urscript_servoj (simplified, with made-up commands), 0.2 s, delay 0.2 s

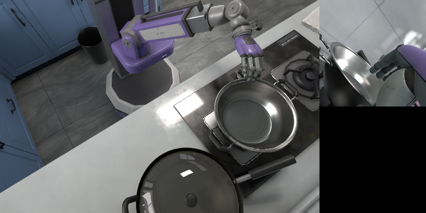R joints -29 122 65 -56 -70 41, 649 146 961, 53 -31 -79, 75 -27 61, 60, tips 15 10 122, 21 85 123, 4 85 123, -13 85 120, -28 87 105. Torso joints 264. Camera 814 -334 1574, -36 21 -91, 56 83 -3
servoj([-0.5051, 2.1332, 0.065, -0.9775, -1.2297, 0.7213])
rq_move(91)
set_thumb([0.015, 0.010, 0.122])
set_index([0.021, 0.085, 0.123])
set_middle([0.004, 0.085, 0.123])
set_ring([-0.013, 0.085, 0.120])
set_little([-0.028, 0.087, 0.105])
set_torso([0.264])

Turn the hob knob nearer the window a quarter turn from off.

servoj([-0.5421, 2.2318, 0.112, -0.7921, -1.5122, 0.6666])
set_thumb([0.015, 0.011, 0.122])
set_index([0.021, 0.084, 0.123])
set_little([-0.027, 0.087, 0.105])
